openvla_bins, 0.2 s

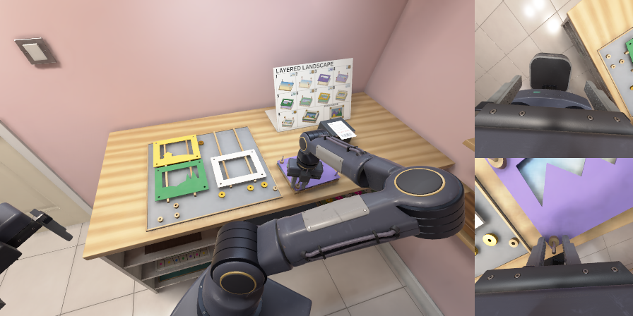R 229 101 782, 0 67 74, 99 10 -9, 28. L -362 190 366, 0 67 74, 43 -67 61, 110. Base. Head -64 48. Camera 691, 0 -67 -74

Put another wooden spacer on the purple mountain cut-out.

128 118 116 128 128 128 65 128 128 128 128 128 128 255 128 128 128 128 128
